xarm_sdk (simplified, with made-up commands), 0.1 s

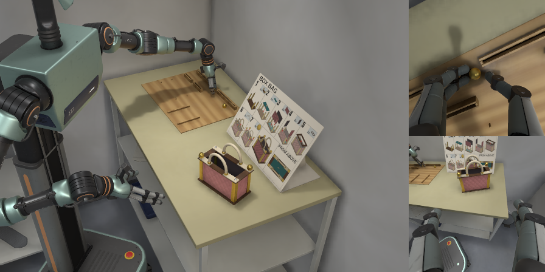R 411 -153 216, 50 71 -50, 82 -58 0, 126, tips 0 -75 146, 12 74 147, -12 74 147. L 368 758 25, 16 6 -99, 30 -95 -1, 27, tips 0 23 146, 12 -22 147, -12 -21 147. Base. Camera 888 -1099 1251, -23 75 -62, 95 30 1
right.set_servo_cartesian([411.1, -152.6, 216.2, -179.5, -60.0, 54.2])
right.set_gripper_position(850)
right.move_thumb(0.0, -74.9, 145.6)
right.move_index(11.5, 73.7, 146.7)
right.move_middle(-11.5, 73.7, 146.7)
left.set_servo_cartesian([367.8, 757.8, 25.4, -179.7, -9.9, 17.6])
left.set_gripper_position(185)
left.move_thumb(0.0, 23.1, 145.5)
left.move_index(11.5, -21.7, 146.6)
left.move_middle(-11.5, -21.3, 146.6)
base.move(0.0, 0.0, 0.0)

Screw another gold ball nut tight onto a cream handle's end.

right.set_servo_cartesian([411.3, -151.9, 216.3, -179.6, -60.0, 54.2])
right.move_index(11.5, 73.6, 146.8)
right.move_middle(-11.5, 73.6, 146.8)
left.set_servo_cartesian([368.1, 758.3, 23.7, -180.0, -9.9, 17.6])
left.set_gripper_position(122)
left.move_thumb(0.0, 18.8, 145.5)
left.move_index(11.5, -17.4, 146.6)
left.move_middle(-11.5, -16.3, 146.6)
